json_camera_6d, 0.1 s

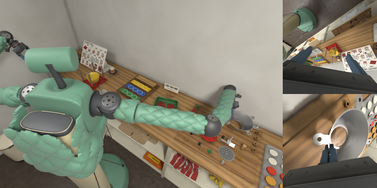R 715 162 1202, 23 91 35, 44 22 -87, 4. L -964 -321 1304, 43 61 67, -12 -69 71, 110. Base. Camera 1098, -1 -71 -70
{"right": {"position": [0.715, 0.162, 1.202], "rotation": [0.868, -0.354, 0.348, 0.440, 0.221, -0.871], "gripper": 0.004}, "left": {"position": [-0.964, -0.321, 1.304], "rotation": [-0.894, 0.386, 0.228, -0.118, -0.693, 0.711], "gripper": 0.110}, "base": [0.000, 0.000, 0.000]}

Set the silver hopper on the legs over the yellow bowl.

{"right": {"position": [0.715, 0.158, 1.200], "rotation": [0.868, -0.353, 0.350, 0.438, 0.210, -0.874], "gripper": 0.000}, "left": {"position": [-0.964, -0.321, 1.304], "rotation": [-0.894, 0.386, 0.228, -0.118, -0.692, 0.712], "gripper": 0.110}, "base": [0.000, 0.000, 0.000]}
